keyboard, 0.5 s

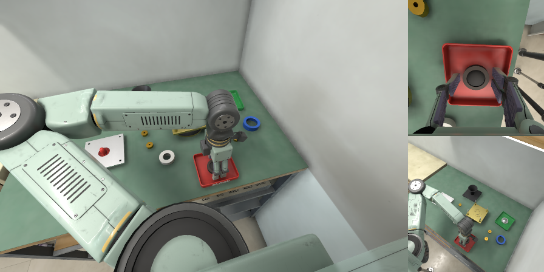R 38 495 266, 0 100 0, 30 0 -95, 66. Base. Head -15 52. Camera 519, 0 79 62, 100 0 0

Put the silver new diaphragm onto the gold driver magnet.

> d8 r45 w33
